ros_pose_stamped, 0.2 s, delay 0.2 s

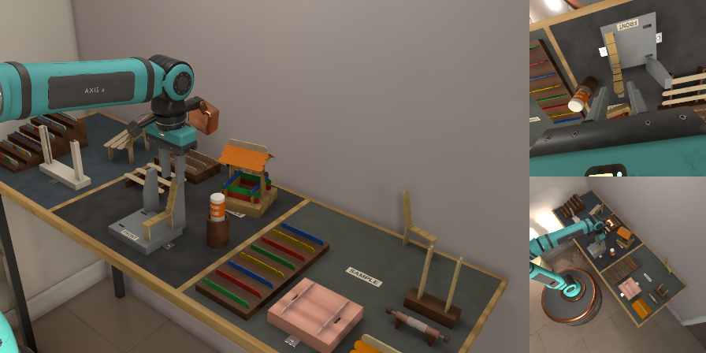R 488 43 153, 0 0 -100, -13 99 0, 34. Camera -119 -835 735, 63 61 -48, 71 -70 4
pose: {position: {x: 0.4878, y: 0.0431, z: 0.1527}, orientation: {x: -0.066, y: 0.998, z: 0.000, w: 0.001}}
gripper: {position: 0.0335}

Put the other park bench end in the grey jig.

pose: {position: {x: 0.5331, y: -0.0208, z: 0.1755}, orientation: {x: -0.048, y: 0.997, z: -0.011, w: 0.062}}
gripper: {position: 0.0255}
